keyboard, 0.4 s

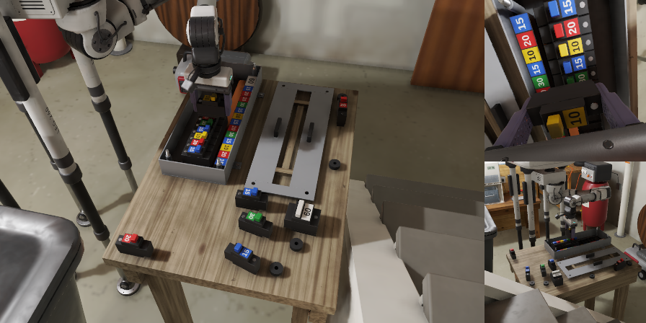R -104 731 848, 0 100 0, -97 0 24, 75. Base. Camera 856, -3 74 67, 100 4 0

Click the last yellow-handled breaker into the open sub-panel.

> f8 w67 x10
